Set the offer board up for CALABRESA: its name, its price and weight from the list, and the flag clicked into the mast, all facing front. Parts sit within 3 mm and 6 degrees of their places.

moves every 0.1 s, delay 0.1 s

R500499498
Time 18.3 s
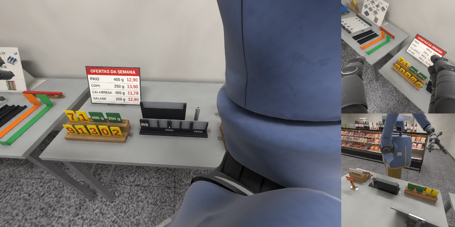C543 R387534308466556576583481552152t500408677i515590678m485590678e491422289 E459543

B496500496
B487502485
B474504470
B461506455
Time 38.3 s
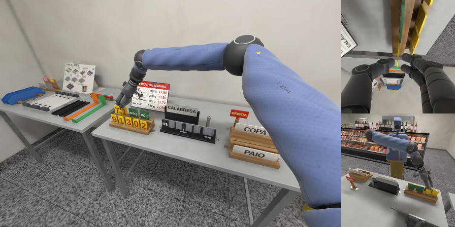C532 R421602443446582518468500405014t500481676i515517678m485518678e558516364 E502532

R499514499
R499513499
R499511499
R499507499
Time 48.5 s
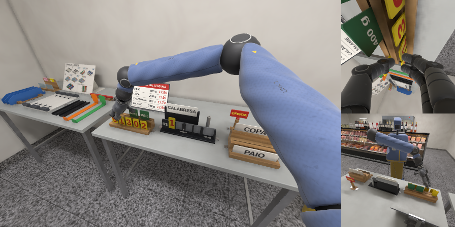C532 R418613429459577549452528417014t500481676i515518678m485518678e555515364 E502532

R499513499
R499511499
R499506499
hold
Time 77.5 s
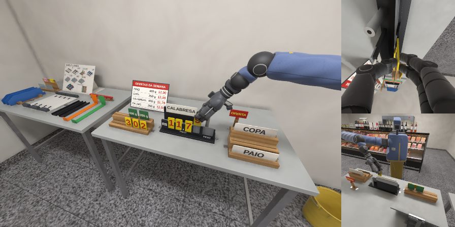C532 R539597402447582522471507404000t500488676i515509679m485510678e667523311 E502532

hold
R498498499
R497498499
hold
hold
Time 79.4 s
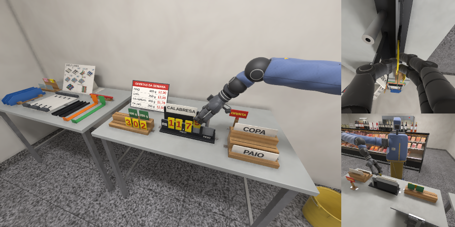C532 R539604404449582525465506407000t500488676i515509679m485510678e666526313 E502532

R499515500502503499500
R499514499502502499500
R500510499502502499500
R500507499503503499500e502504498
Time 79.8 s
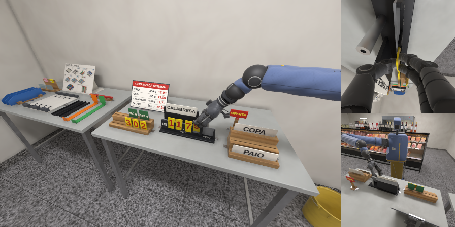C532 R539610405451582529461509408000t500488677i515509679m485510678e667529313 E502532

R499504500e502502498
Re501502499
R499499499
R499499499500501500500
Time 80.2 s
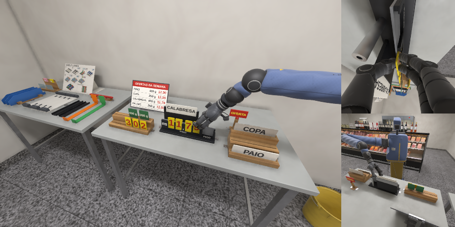C532 R539612405452582532459511409000t500488677i515509679m485510678e667529313 E502532

hold
hold
Rt500506498i500494498m500496499
R499499499t500501500i500499500m500499500
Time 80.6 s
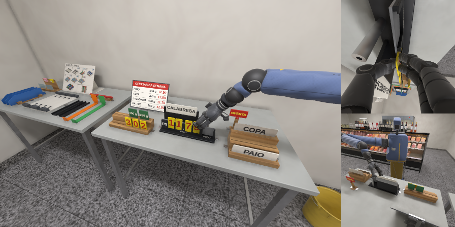C532 R539612405452582532458511410000t500487677i515509679m485510678e667529313 E502532

Rt500499500i500502500m500501500
R499496499t500498500i500503500m500503500
R499488499t500497499i500504499m500504499
R498477499t500494499i500508499m500507499
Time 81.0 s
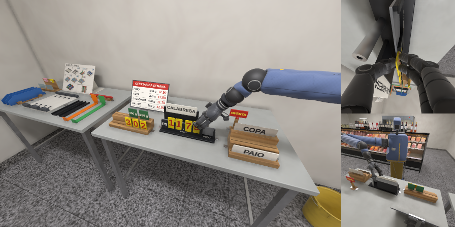C532 R539610405452582532458511410005t500485677i515512679m485513678e667529312 E502532

R496465500t500496500i500506500m500505500e499485497
R491459502i500504500e494480501
R475469507499499500500e484482514
R458484512499498500500
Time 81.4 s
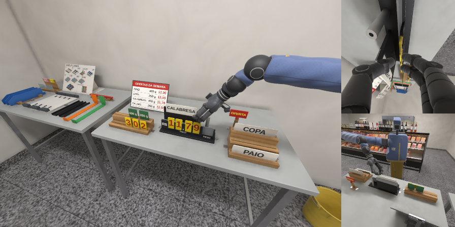C531 R534597407452582532459511410014t500481677i515518678m485517678e663521315 E502532

R449494516499498500500
R448498516499499501500
R448499515499499501500e463496534
R448498514499498501500e462495532
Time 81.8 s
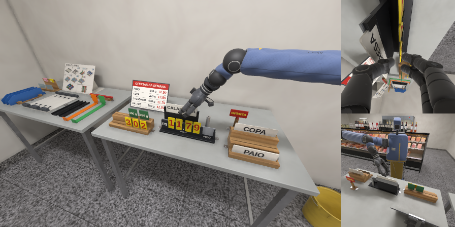C532 R513596413450582528461508408014t500481677i515518678m485517678e647518330 E502532

R448497515e460496531
R449499515499499501500e460500530
R448498515499499501500e459500528
R448498515499498501500
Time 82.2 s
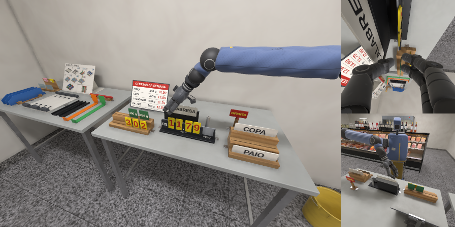C532 R491595420449582525463505407014t500481677i515518678m485517678e629516343 E502532

R448499515
R449499515499499501500
R449498515499499501500e456502521
R448498515500499501500e452501520
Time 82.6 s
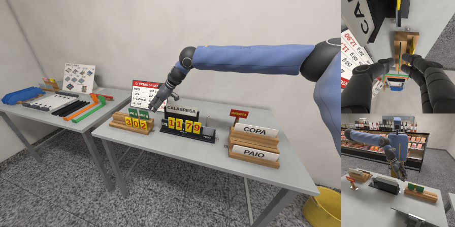C532 R470595427448582522465503406014t500481677i515518678m485517678e610516353 E502532

R448498515500499501500e452502518
R449499515499498501500
R450499515
R453500513500499501500
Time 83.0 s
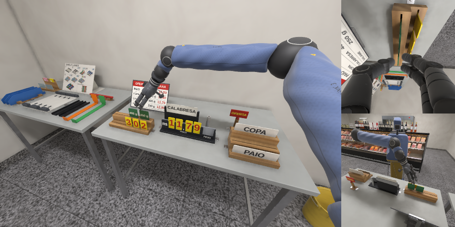C532 R448595434446582519468501405014t500481677i515518678m485517678e588516361 E502532

R465504509
R480509505
R492507502500500500500
hold
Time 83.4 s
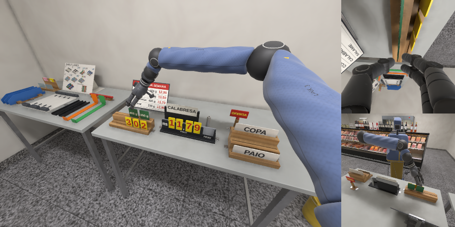C532 R438599437446582518469500405014t500481677i515518678m485517678e579519363 E502532

hold
hold
R500506499
R500513500e500508502
